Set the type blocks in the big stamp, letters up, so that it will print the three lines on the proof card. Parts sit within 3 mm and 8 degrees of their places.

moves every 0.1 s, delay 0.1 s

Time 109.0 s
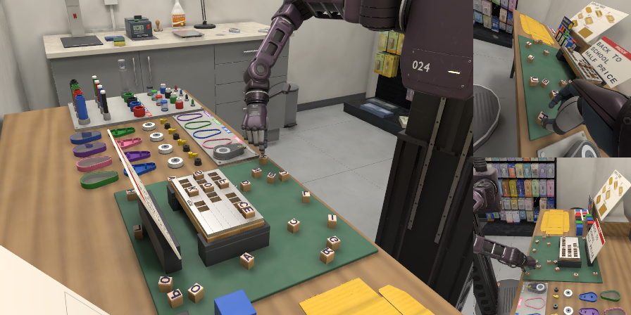C528 R516608475517598495474500404012t512522604i513557605m505536562r492534556l482533550e546522537

hold
hold
R501500499
hold
R500502499
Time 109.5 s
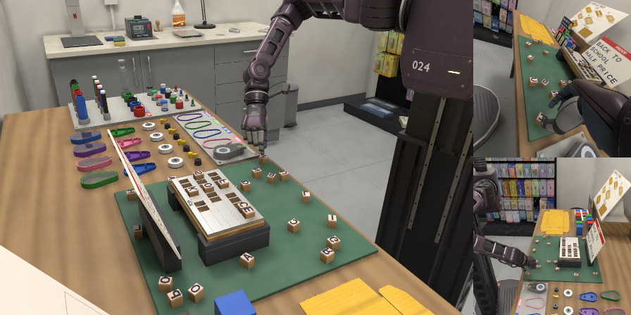C528 R515608475517598495474500404012t512522604i513557605m505536562r492534556l482533550e545522537

R499507499
R499511499
R500513499e490502495
R500512499e488499494
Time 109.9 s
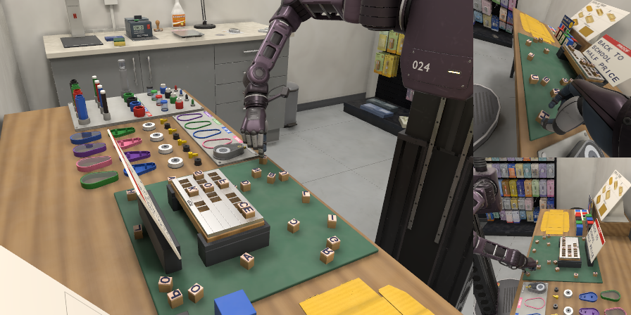C528 R515611475517598495474499404012t512522604i513557605m505536562r492534556l482533550e543523535

R501509499
R500505499
hold
hold
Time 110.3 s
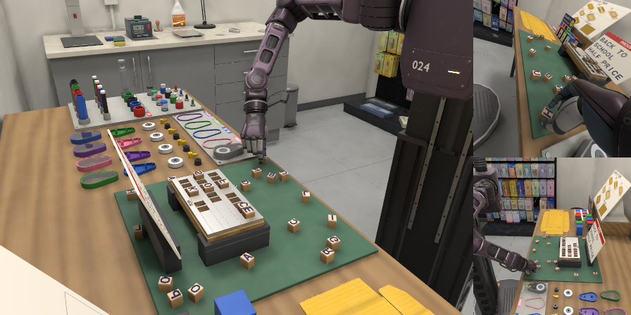C528 R515614475517598495474500404012t512522604i513557605m505536562r492534556l482533550e540523534

hold
Rt501504500i500497500
hold
R501500499500501500500
Rt500504500i500497500
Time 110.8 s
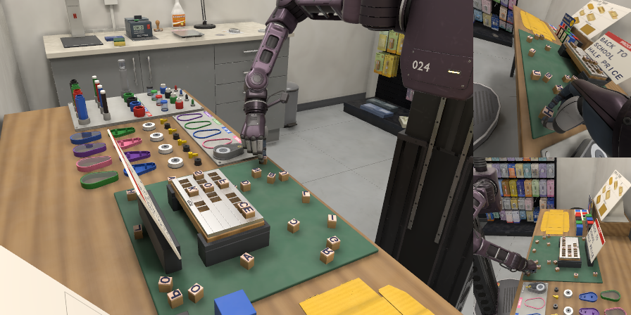C528 R515614475517598495473500404007t513526604i513554605m505536562r492534556l482533550e540523534

Ri500497500
Rt500503500i500497500
Rt500502499i500498499
Rt501507498i501494498m500500499r500500498l500500499
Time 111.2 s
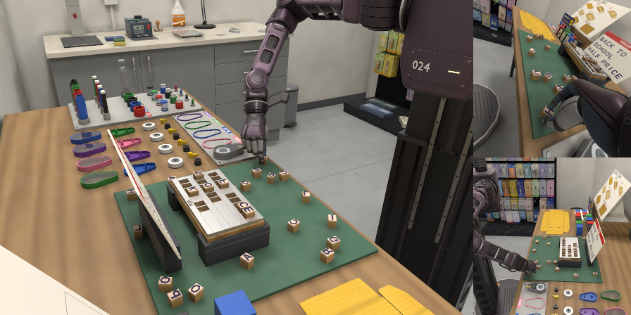C528 R515614475517598495473499404005t513527605i513553605m505536562r492534556l482533550e540523534

Rt501512496i501489496m500500497l501500498
Ri502489496r500500497
Rt501512496i502489496m500500497l501500498
Ri502489497m500500497r500500498l501500498e496498498
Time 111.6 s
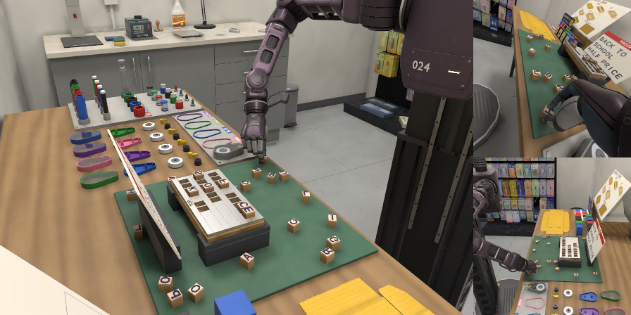C528 R515614475517598495473500404004t513528604i513552604m505536559r492534553l483533548e540523534

Rr500500498
Rm500500497r500500498l500500498
R500494499
R500487499m500500497r500500498l500500498
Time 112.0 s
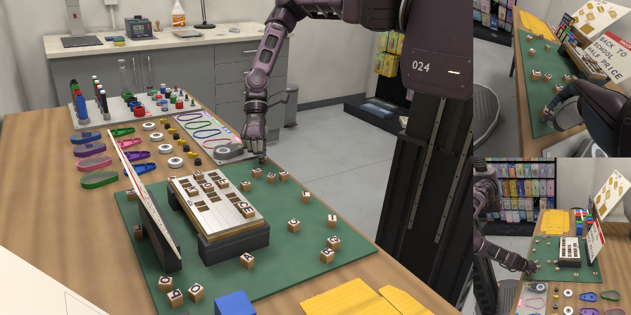C528 R515614475517598495473499404003t513528604i513552605m505537556r492534551l483533546e540522534

R498481495502498501500
R494479487503495502500
R486480476505490503500m500501499r500501498l500501499
R478481464506485504500
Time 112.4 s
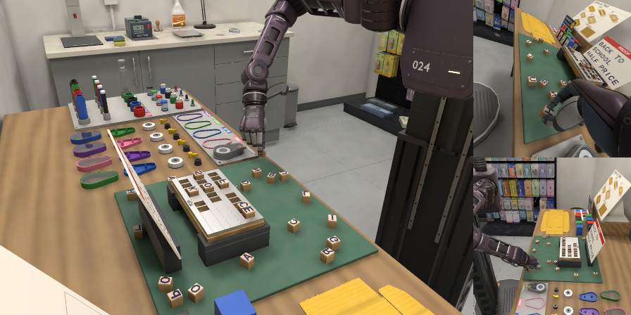C528 R512606471515599499480502402004t513528604i513552605m505537554r492534549l483533544e538518533

R473482455507481505500
R470483450508479506500
R469483449508478508500m500500499r499501499l500501499
R469483449508477509500
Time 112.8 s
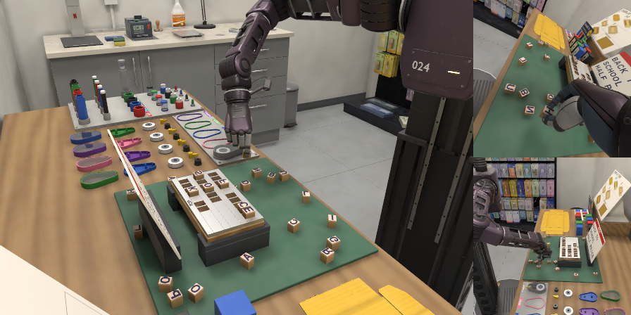C528 R502600455507599511503511401004t513528604i513552605m505537553r492535548l482534544e527521525

R471484452507478509500
R474485455506479508500e468502454
R478488462504482507500
R484491472503487506500
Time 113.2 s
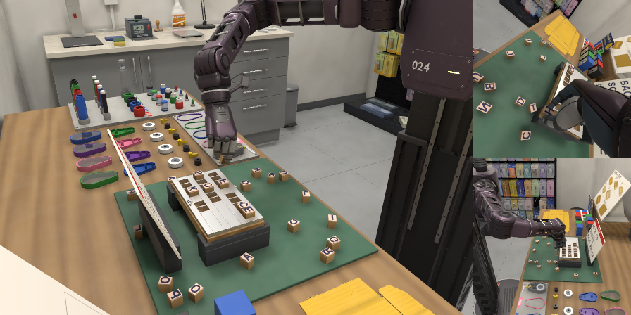C528 R488593435489597520533523408004t513528604i513552605m505537552r491535547l482534543e510524503

R491496483501492504500
R496500492500496502500
R499502497500498501500
hold
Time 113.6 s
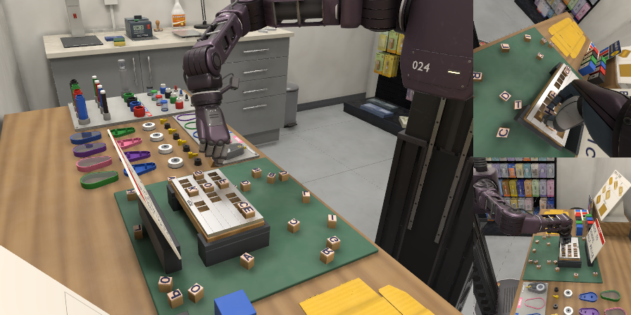C528 R485593431485597521539525411004t513528604i513552605m505537552r491535547l482534543e507524498

hold
hold
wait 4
R502499501
hold
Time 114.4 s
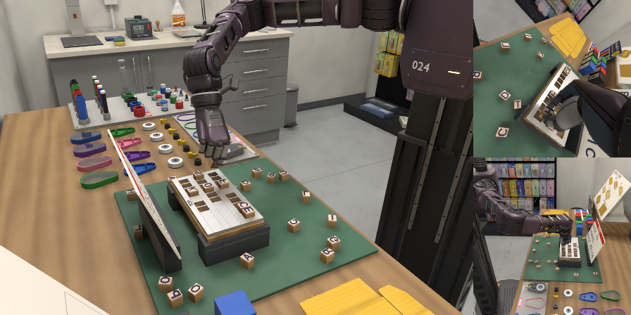C528 R485593431484597521539525412004t513528604i513552605m505537552r491535547l482534543e507524498

Rt502511496r500501499l500501500
hold
hold
R500500501495501501500
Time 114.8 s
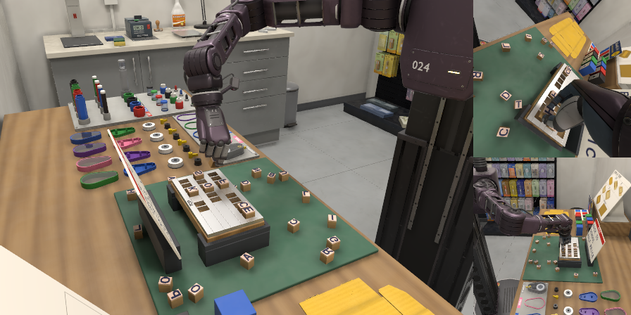C528 R485593431484597521539525412004t513528604i513552605m505537552r491536547l482535543e507524498

R500501502491501502500
R500504503493501502500
R500508501
R499509500
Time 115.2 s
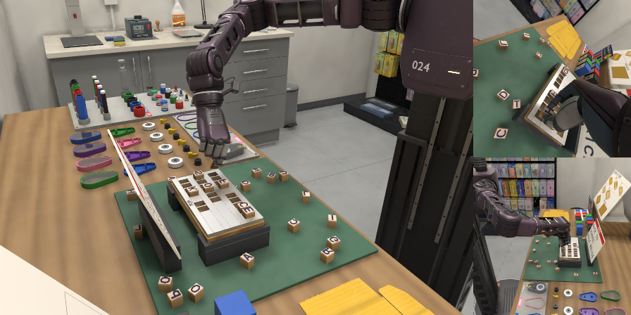C528 R485595432482598513538519409004t513528604i513552605m505537552r491536547l482535543e509525502

R498509500
R499506501
R501504500
R504502498
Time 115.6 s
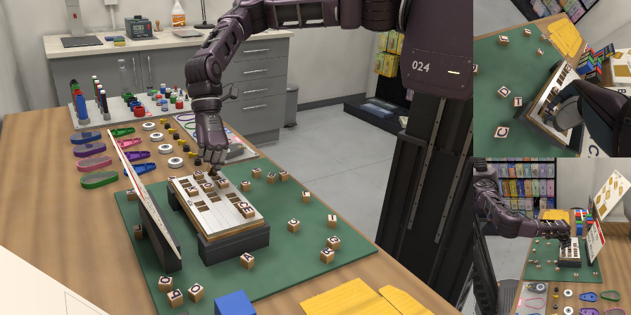C528 R484597432483598513538519409004t513528604i513552605m505537552r491536547l482535543e509526501

R506501497499500499500
R503501499496500491500
R497503502492500482500
R493504503491500477500
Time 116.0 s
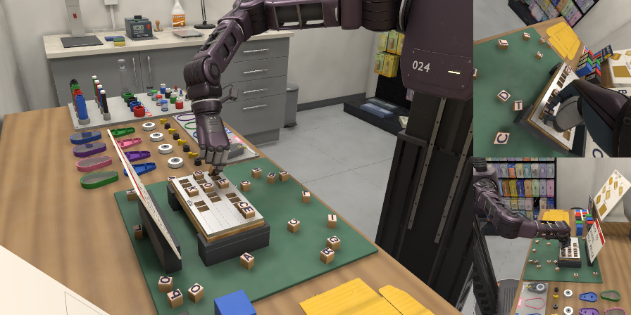C528 R485598432494600508539510409004t513528604i513552605m505537552r491536547l482535543e508528500

R493505502491500479500
R496503501494500487500
R499502500
hold
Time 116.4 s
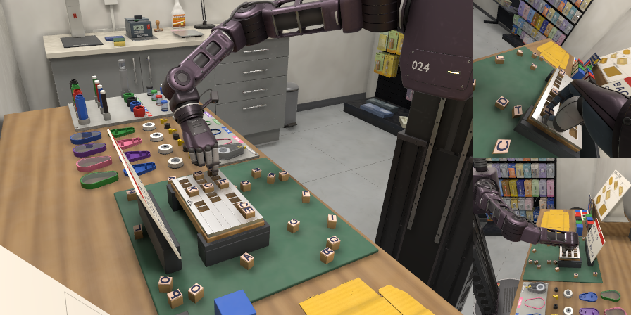C528 R483600432514599499540493409004t513528604i513552605m505537552r491536547l482535543e507532496

R501500500
hold
hold
Rt501505498i501494498
Rt500499500i500499500
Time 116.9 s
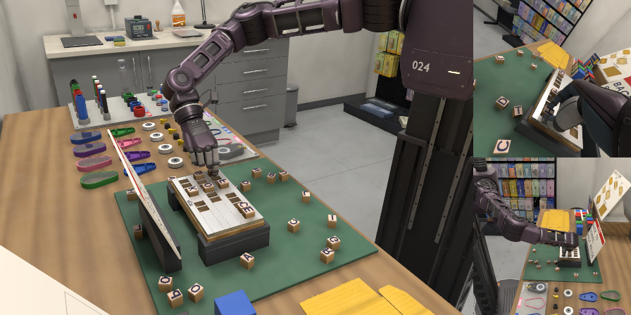C528 R483600432514599499540494408004t513528604i513552605m505537552r491536547l482535543e507532496

Rt500498500i500502500
Rt500497500i500503500
hold
hold
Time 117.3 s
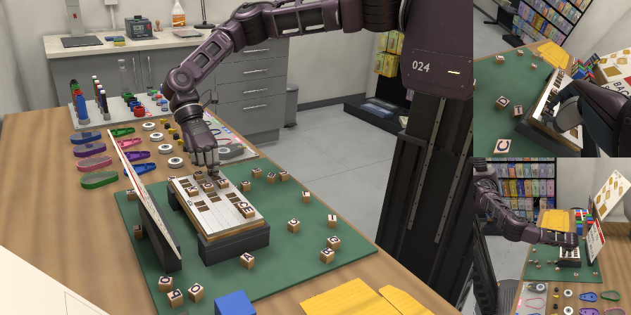C528 R483600432514599499540494408008t513526604i513555605m505537552r491536547l482535543e507532496

hold
hold
R501492500
R502485499
R507483497500502499500t500499500m500499504r500499503l500498502
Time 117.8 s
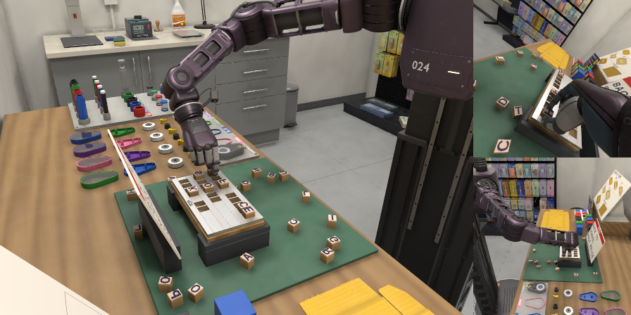C528 R483598432514599499540494408009t513525604i514555605m505537552r491536547l482535543e507531497

R514486494501504499500t500498501i499501500m500499506l500499502
R525493490502507498500m500498506r500498506l501498505e504492511
R536499485502509497500t500498501m500500505r500500504l501499503e503493509
R545505482502511496500m500500502r500500503l501498503
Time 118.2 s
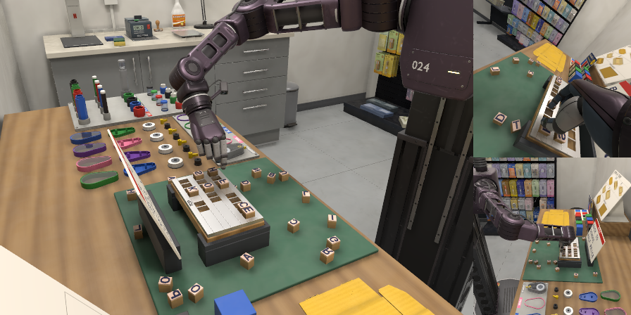C528 R492594429516599500532495405011t513523604i513557605m505535559r492534552l482533547e509528501

R550508480503513495500m500500502r500500502l500499502
R551510480503514495500m500500502
R551511479502514495500r500500502
R552511478502514495500l500500501
